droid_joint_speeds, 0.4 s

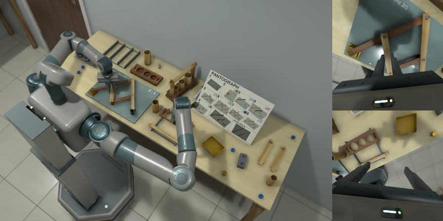R joints 99 87 -82 129 -79 103 -106, 389 -463 204, 0 0 -100, -50 -87 0, 128. L joints 78 34 -85 133 81 -95 -40, 426 113 59, 0 0 -100, 67 -74 0, 21. Torso joints 633. Base. Camera -244 -871 1534, 44 34 -83, 62 -78 0

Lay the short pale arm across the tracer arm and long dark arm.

[0.00, 0.00, 0.00, 0.00, 0.00, 0.00, 0.00, 0.00, -0.03, 0.00, -0.02, -0.01, -0.04, 0.01, -0.01, 1.00, 0.000, 0.000, 0.000, 0.000]
